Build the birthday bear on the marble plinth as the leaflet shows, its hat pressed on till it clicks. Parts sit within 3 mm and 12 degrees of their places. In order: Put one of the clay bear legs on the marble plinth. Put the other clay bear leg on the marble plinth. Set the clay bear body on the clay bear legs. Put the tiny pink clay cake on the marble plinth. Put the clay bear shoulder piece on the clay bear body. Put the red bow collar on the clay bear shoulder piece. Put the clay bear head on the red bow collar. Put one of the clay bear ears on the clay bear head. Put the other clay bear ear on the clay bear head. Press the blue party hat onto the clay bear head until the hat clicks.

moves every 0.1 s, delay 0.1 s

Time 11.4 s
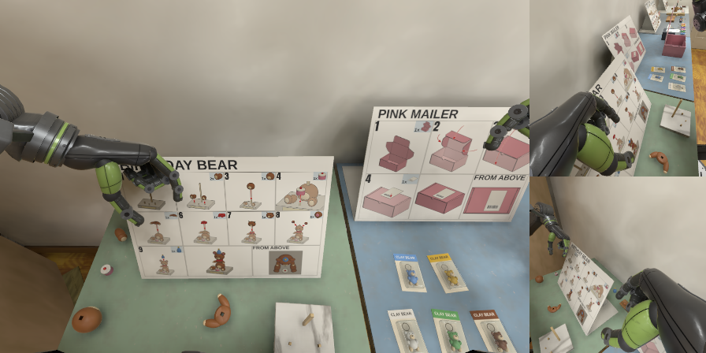C554 R576564293452584474443492582032t515514624i515579625m506544575r490540566l479539560e626590245 L463593295526587458417498444032t515486624i515421625m506457574r490460566l479461560e385594260 E500553

R499561492501495495500e493518456 L523525479506522501500
R498561493501495495500e488520464 L515516486504515500500
R498560493501495495500 L509510492502509500500
R498559493501495495500 L504506495501505500500
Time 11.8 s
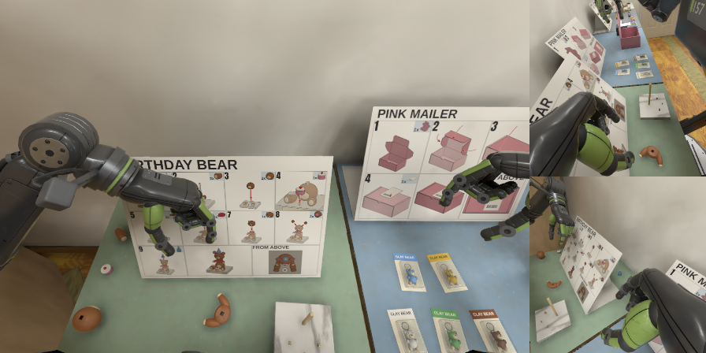C553 R575591291460587471436496577032t515514624i515579625m506544575r490540566l479539560e620600229 L472603287513590459404500471032t515486624i515421625m506457574r490460566l479461560e391600264 E500553

R497558493501495495500 L501502498
R498552494501495495500
R498539495501496496500
R499525497501498497500
